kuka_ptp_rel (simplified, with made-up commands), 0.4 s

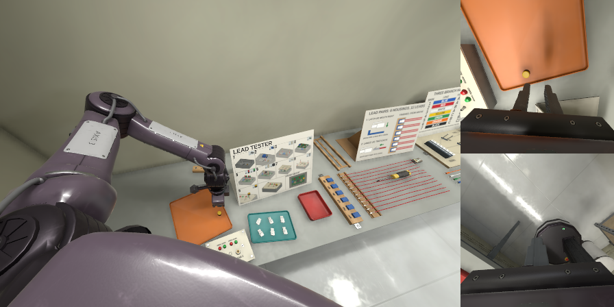R joints 66 131 -109 133 -50 -12 2, 129 -449 156, 1 1 -100, -99 12 -1, 0. L joints 87 40 -124 112 -56 -14 93, 366 166 89, 0 0 -100, 91 42 0, 26. Torso joints 829. Base. Head 20 50. Camera 125 25 755, 60 22 -77, 34 -94 0

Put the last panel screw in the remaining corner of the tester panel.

R: PTP_REL {A1 -0.01, A2 0.09, A3 0.12, A4 0.04, A5 -0.09, A6 0.08, A7 0.01}
L: PTP_REL {A1 0.13, A2 8.61, A3 1.95, A4 -9.78, A5 -0.11, A6 6.32, A7 -13.03}
